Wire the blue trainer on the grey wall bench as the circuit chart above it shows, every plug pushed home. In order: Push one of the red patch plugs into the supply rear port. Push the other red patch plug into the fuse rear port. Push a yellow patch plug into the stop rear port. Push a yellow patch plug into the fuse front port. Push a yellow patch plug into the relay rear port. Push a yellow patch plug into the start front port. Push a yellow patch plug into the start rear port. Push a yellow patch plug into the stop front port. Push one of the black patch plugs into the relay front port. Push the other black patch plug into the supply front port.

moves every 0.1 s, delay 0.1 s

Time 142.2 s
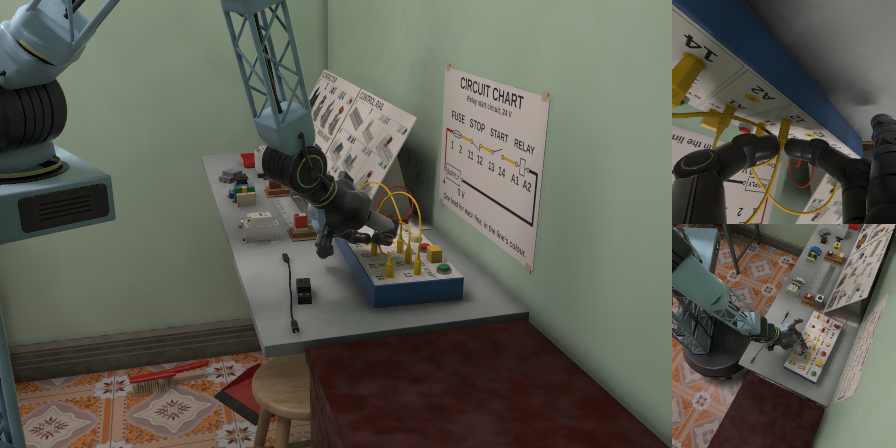C520 R517625566550569552418519554010t500481657i530612667m500515659r470614665e452469500

Ri500510492m500506501r500510492
Rt500498500i500508493r500506495
Ri500505496m500499500
R499499500r500505496
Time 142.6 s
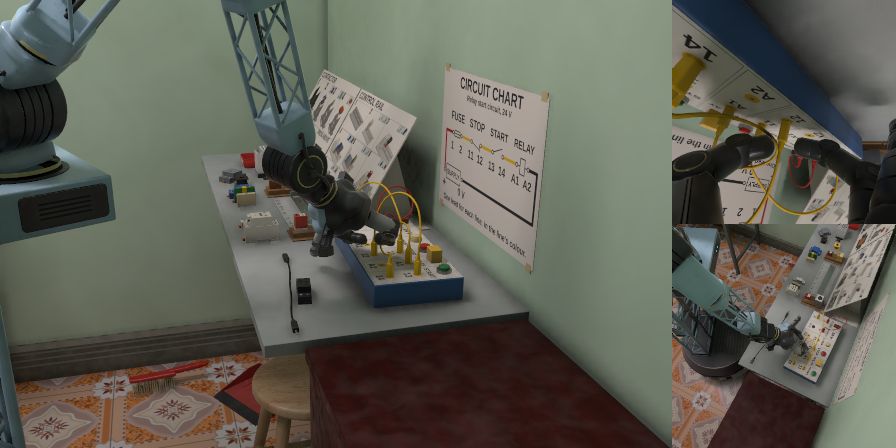C520 R517625566550569553418519554021t500477658i530624658m500521660r470621660e452469500

R499498499
R496493497r500503497
R493488493
R490483489498499502500
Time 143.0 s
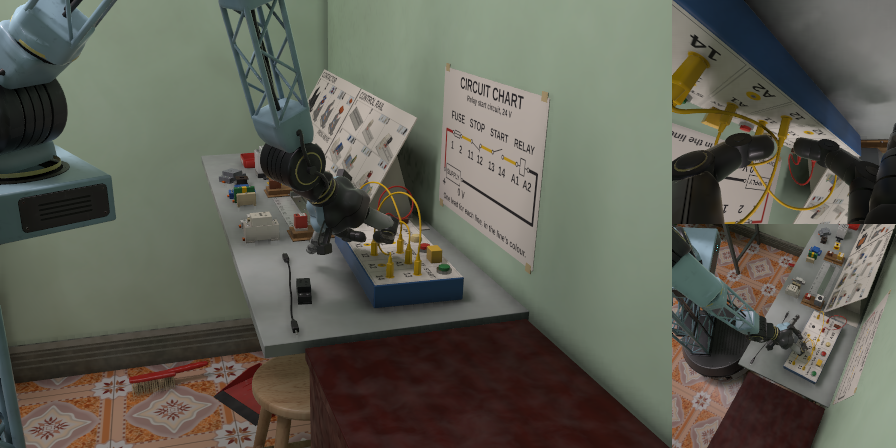C520 R515622564550569552418519554021t500477658i530625657m500521660r470625657e449466499

R488481485497498503500
R487486486495497504500
R489493488493496505500
R493497490492496506500e485496483
